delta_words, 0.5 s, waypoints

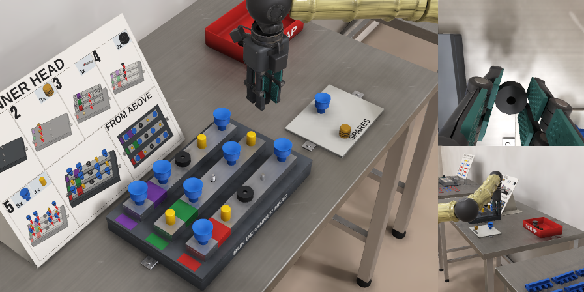R 95 940 1114, 0 100 0, 81 0 59, 29. Base. Camera 1871, 0 70 71, 100 0 0

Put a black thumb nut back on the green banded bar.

R left 38 up 58 near 83 ccw 27 close 12 B500500500
